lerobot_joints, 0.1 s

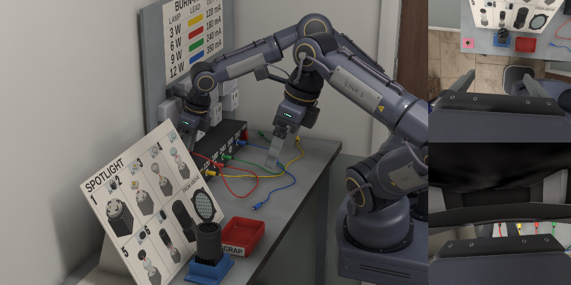R joints -19 55 3 64 -30 58 34, 632 -30 130, 25 1 -97, 0 -100 -1, 25. L joints -42 -41 -18 112 -37 97 15, 236 344 341, 30 -1 -96, 0 -100 1, 110. Torso joints 487. Base. Camera -179 1613 926, 37 -84 -39, -92 -40 -2
{"right_j1.pos": -19.5, "right_j2.pos": 55.1, "right_j3.pos": 2.7, "right_j4.pos": 63.5, "right_j5.pos": -30.4, "right_j6.pos": 57.9, "right_j7.pos": 33.8, "right_grip.pos": 23, "left_j1.pos": -41.6, "left_j2.pos": -40.7, "left_j3.pos": -18.3, "left_j4.pos": 112.1, "left_j5.pos": -37.1, "left_j6.pos": 97.2, "left_j7.pos": 15.5, "left_grip.pos": 100, "t1.pos": 486.9, "forward.pos": 0.0, "left.pos": 0.0, "turn_left.pos": 0.0}

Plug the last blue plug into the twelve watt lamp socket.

{"right_j1.pos": -19.7, "right_j2.pos": 54.7, "right_j3.pos": 2.8, "right_j4.pos": 63.5, "right_j5.pos": -30.3, "right_j6.pos": 58.4, "right_j7.pos": 33.7, "right_grip.pos": 23, "left_j1.pos": -41.6, "left_j2.pos": -40.7, "left_j3.pos": -18.3, "left_j4.pos": 112.1, "left_j5.pos": -37.1, "left_j6.pos": 97.1, "left_j7.pos": 15.5, "left_grip.pos": 100, "t1.pos": 486.9, "forward.pos": 0.1, "left.pos": 0.0, "turn_left.pos": 0.0}
